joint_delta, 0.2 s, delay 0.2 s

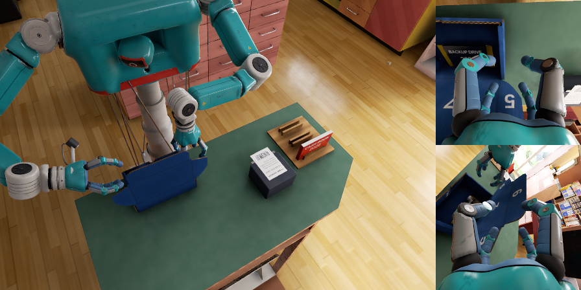R joints 36 61 -34 95 133 -56 14, 481 -203 232, 12 94 -33, 99 -10 9, 60, tips 0 -37 123, 36 0 123, 0 37 123, -36 0 123. L joints 65 19 -60 95 61 -100 37, 426 25 121, 11 0 -99, -74 67 -8, 60, tips 0 37 123, 36 0 123, 0 -37 123, -37 0 123. Torso joints 561. Base. Camera 954 -132 918, -53 26 -81, 43 90 1

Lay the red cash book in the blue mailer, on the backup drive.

R500500500500500500500501t500500500i500500500m500501500r499500500 L472690528602619508450501t500500500i501500500m500500500r500500500 B500500500
